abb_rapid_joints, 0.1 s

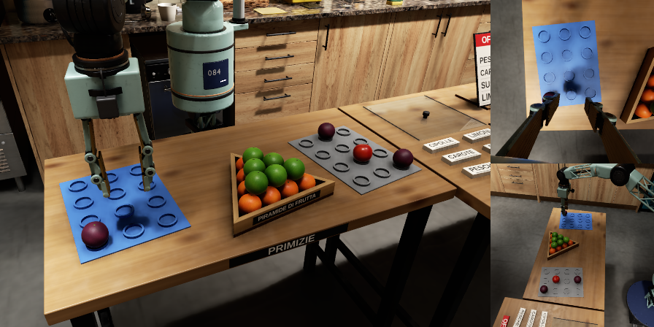R joints 37 64 49 0 67 -19, 869 -630 136, -1 2 -100, 31 95 1, 67. Torso joints 149. Base. Camera 1545 -789 591, -70 47 -53, 55 84 2
MoveAbsJ [37.0,64.1,49.3,0.5,67.4,-19.3], vmax, fine, tool0;
g_MoveTo 67.2;
Set_torso [149.1];
Set_base [0.0,0.0,0.0];

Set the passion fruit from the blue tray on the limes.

MoveAbsJ [39.0,69.1,40.1,0.2,71.0,-18.1], vmax, fine, tool0;
Set_base [0.1,0.2,0.0];
